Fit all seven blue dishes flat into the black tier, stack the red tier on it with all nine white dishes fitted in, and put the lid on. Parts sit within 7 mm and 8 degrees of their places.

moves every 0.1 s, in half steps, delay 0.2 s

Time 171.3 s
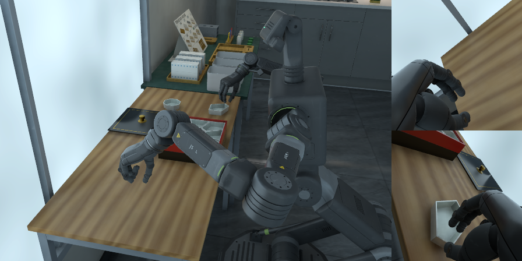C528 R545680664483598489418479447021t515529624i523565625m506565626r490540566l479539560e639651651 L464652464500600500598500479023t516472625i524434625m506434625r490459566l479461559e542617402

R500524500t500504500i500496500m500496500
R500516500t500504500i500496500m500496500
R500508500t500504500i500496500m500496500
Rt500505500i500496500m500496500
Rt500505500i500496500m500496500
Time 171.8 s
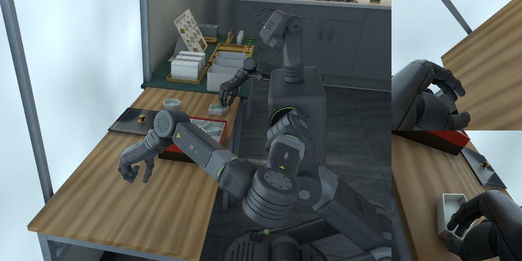C528 R545687664483598489418479447007t515536624i523559625m506557625r490540566l479539560e639651650 L464652464500600500598500479023t516472625i524434625m506434625r490459566l479461559e542617402

Rt500500499i500495500m501500500
Rt500499500i500495500
Rt501509497i499498498m500496498r500500499l500500499
Rt501517495i499496497m499493497r500500497l500500497
R496490494t502521492i498495496m499492496
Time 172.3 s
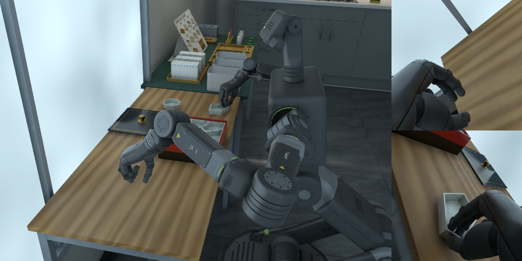C528 R545687664483598489418479447001t515538625i524553626m507555625r490540566l479539560e639651650 L464652464500600500598500479023t516472625i524434625m506434625r490459566l479461559e542617402

R491474485497500501500t502518493i498493497r500500497l501500497
R483458466i498492497m499491496r500500497l501501497e497500503
R471446443497500503500t502516494r500500497e493498506
R459440425i498490497r500500497l500500498e491494509
R455438416498500504500r500500497l500500498e486486516
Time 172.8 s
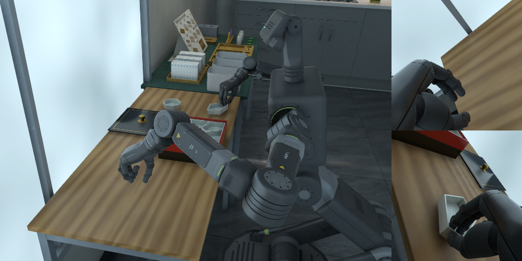C528 R544684661482598488418479447000t515542624i523555625m506554625r490540562l479539556e639651651 L464652464500600500598500479023t516472625i524434625m506434625r490459566l479461559e542617402

R452438412498500504500e479482521
R452438412498500505500e473478525
R449436413498500505500m500491495r499501498l500501498e462472531
R449440413496500505500
R447444413496500505500
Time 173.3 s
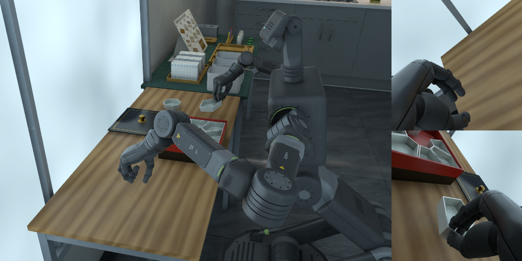C528 R533670642480597487418476448000t515541624i523555626m506554626r491540558l479540553e635648655 L464652464500600500598500479023t516472625i524434625m506434625r490459566l479461559e542617402

R449454413496500505500t501516494r500502499l500501499
R448468411498500505500
R443486406498500505500
R441498403498500505500
R441506401496500505500
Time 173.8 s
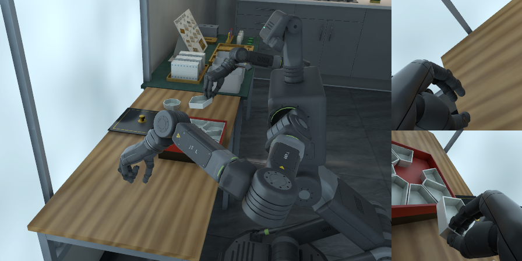C528 R521658622477596485419472448000t515541624i523555626m507554625r490542556l478542551e623636664 L464652464500600500598500479023t516472625i524434625m506434625r490459566l479461559e542617402

R442510399495500506500
R444514400
R448514397497500507500
R450516396
R456516397497500507500
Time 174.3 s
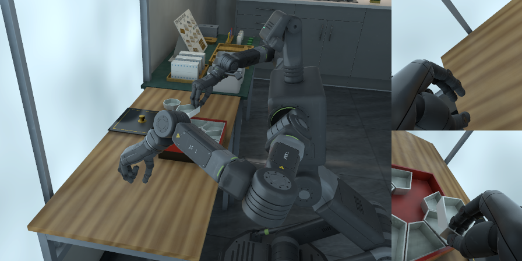C528 R507660599474595483420469449000t515541624i523554626m507554625r490542556l478542551e599618670 L464652464500600500598500479023t516472625i524434625m506434625r490459566l479461559e542617402

R461516397
R470514410497500507500e384508465
R480510427e409510468
R490506454498502505500e443510476
R496500479e473508488
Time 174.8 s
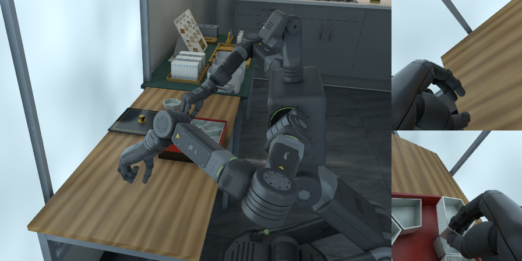C528 R497664574471594481421465449000t515541624i523554626m507554625r490542556l478542551e567612664 L464652463500600500598500479023t516472625i524434625m506434625r490459566l479461559e542617402

R500500496
hold
hold
hold
hold
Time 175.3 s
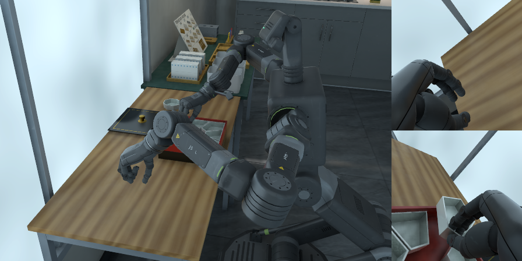C528 R495665568469593480422463450000t515541624i523554626m507554625r490542556l478542551e560613661 L464652463500600500598500479023t516472625i524434625m506434625r490459566l479461559e542617402

R505498502
R505500504
hold
hold
hold
R504506502499494502500
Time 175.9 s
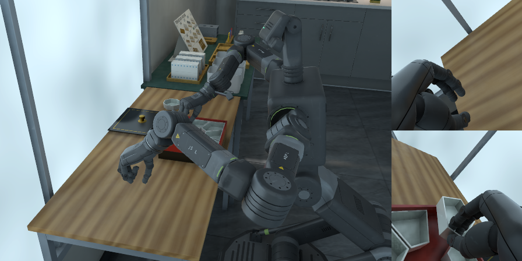C528 R495665568469593480422463450000t515541624i523554626m507554625r490542556l478542551e560614662 L464652463500600500598500479023t516472625i524434625m506434625r490459566l479461559e542617402

R505516502500490504500
R505528502
R504532502501496503500
R504534502
R502530501
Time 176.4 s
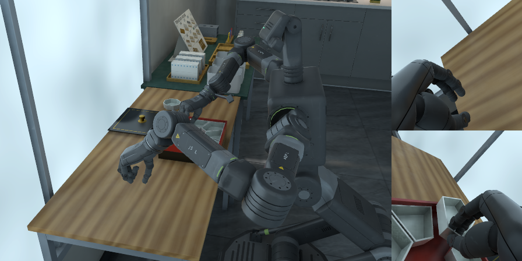C528 R496669569468592479425462446000t515541624i523554626m507554625r490542556l478542551e561616662 L464652463500600500598500479023t516472625i524434625m506434625r490459566l479461559e542617402

R502526501
R502520501
R502514501
R502510501
R502504501
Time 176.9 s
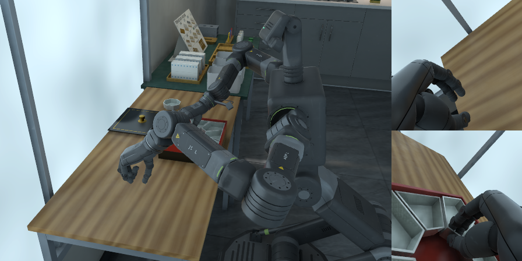C528 R496676569468592479425462446000t515541624i523554626m507554625r490542556l478542551e560622662 L464652463500600500598500479023t516472625i524434625m506434625r490459566l479461559e542617402

hold
hold
Rt500508497i499496498m499495497
R502498501t500499500i500499500m500499500
Ri500501500m500501500
R502496501t500498500i500501500m500501500
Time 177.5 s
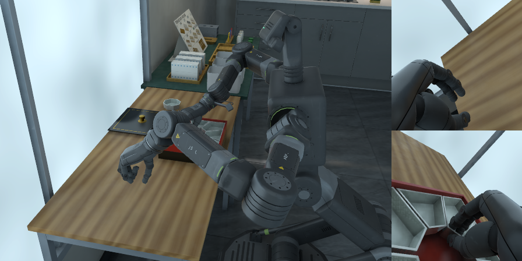C528 R496677569468592479425462446000t515541624i523555626m507554625r490542556l478542551e560623662 L464652463500600500598500479023t516472625i524434625m506434625r490459566l479461559e542617402

Rt500498500i500502500m500502500
R502490501t500497500i500503500m500503500
R502476501t500492500i500508500m500508500r500500503l500499503
R501458503t500491500i500508500m500509500r500499504e504468500
R501444507r500498507l501498506e512452503
R498440519501500498500t500496500m499503500l500499503
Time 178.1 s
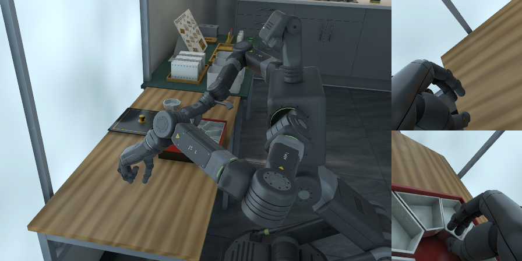C528 R496674569468592479425462446013t515534624i523562626m507561626r490542558l478541552e560622662 L464652463500600500598500479023t516472625i524434625m506434625r490459566l479461559e542617402

R490450546502500496500r500500504
R480468574503500493500r500500502l500500502
R473482598506500492500r500500502
R469484607506500492500e557464510 Le502500501
R469484609506502492500r500500501l501500502e553492513
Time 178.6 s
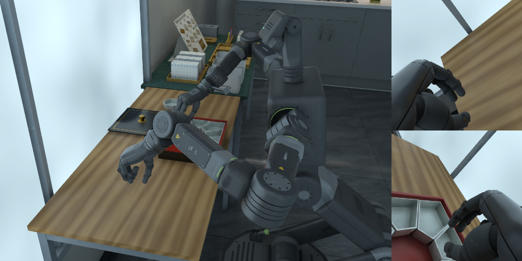C528 R493664578471594481424465445022t515528624i523566626m506566626r490541564l478540557e568611664 L464652463500600500598500479023t516472625i524434625m506434625r490459566l479461559e542617402

R469488609507502490500r500500501e542520514
R470492610507500490500e534530513
R470496610507498490500e521522507
R470498610507500490500
R469502607507500490500
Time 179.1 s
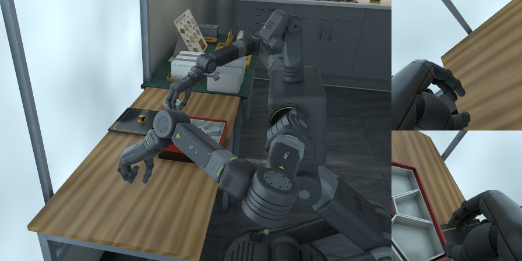C528 R486662604478596486421473445022t515528624i523566626m506566626r490540566l479539559e579610667 L464652463500600500598500479023t516472625i524434625m506434625r490459566l479461559e542617402

R470514605507500490500
R470524605506500492500
R471534603506500492500
R471538603506500492500e469510495
R472540601507500490500e462506492
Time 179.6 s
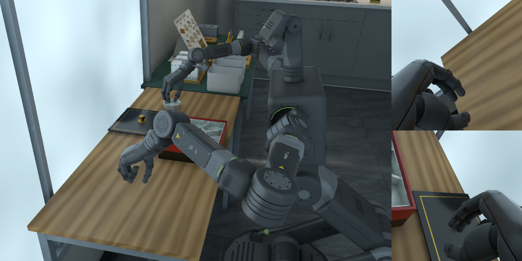C528 R479665630486598490419482444022t515528624i523566626m506566626r490540566l479539559e579613668 L464652464500600500598500479023t516472625i524434625m506434625r490459566l479461559e542617402

R472540601509500491500e457506489
R472540597508502493500
R474538591505502494500
R480532574505500494500
R486524555504500495500
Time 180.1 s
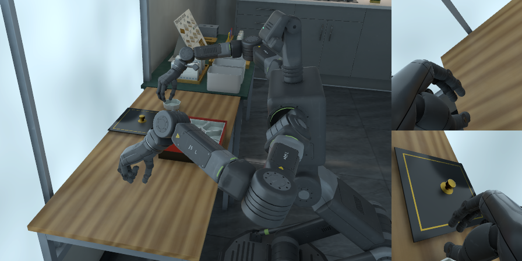C528 R472675653493600495418491443022t515528624i523566626m506566626r490540566l479539559e570616666 L464652464500600500598500479023t516472625i524434625m506434625r490459566l479461559e542617402

R491512529
hold
hold
hold
hold
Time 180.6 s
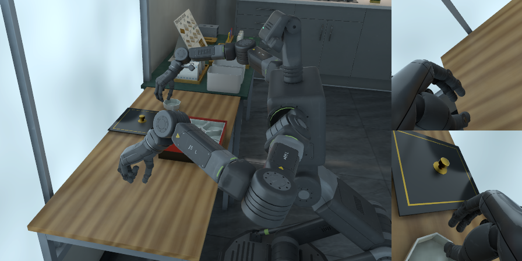C528 R469679663496600497418494443022t515528624i523566626m506566626r490540566l479539559e563619664 L464652464500600500598500479023t516472625i524434625m506434625r490459566l479461559e542617402

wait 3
R503510499t500505500i500493500m500494500
R503522499
R503530499t500505500i500493499m500494499
R501528498t500505500i500493499m500494499
R501522498t500504500i500494500m500495500
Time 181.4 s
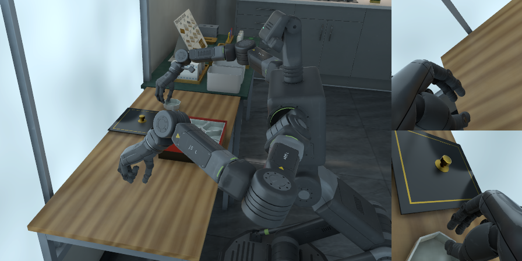C528 R469682663496600497418495443013t515532624i523560626m506561626r490540566l479539559e563620664 L464652464500600500598500479023t516472625i524434625m506434625r490459566l479461559e542617402

R501516498t500505500i500495500m500496500
Rt500505500i500495500m500495500
R502502501t500503500m500495500
Rt501505498i499496498m500498499r500500499
Rt501511496i498494497m500497497r500500497l500500497
